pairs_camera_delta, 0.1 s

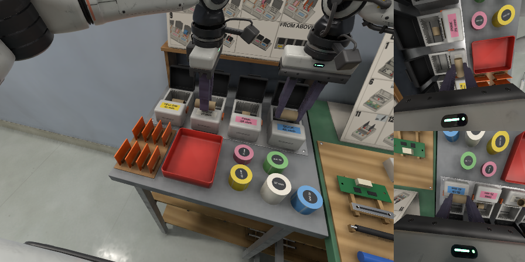R 243 -46 481, 1 65 76, -96 -20 18, 40. L 25 -81 509, 1 65 76, -27 73 -63, 24. Base. Head 12 49. Camera 426, 0 -66 -75

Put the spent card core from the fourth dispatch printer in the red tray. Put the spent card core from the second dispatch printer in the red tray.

R: position x=-22 y=+28 z=-24 rotation rx=-0.5 ry=-0.2 rz=+0.2 grip=-8 | L: position x=-19 y=+40 z=-34 rotation rx=-0.8 ry=-0.1 rz=+0.1 grip=-5 | base forward=+0 left=+0 turn_left=+0.0
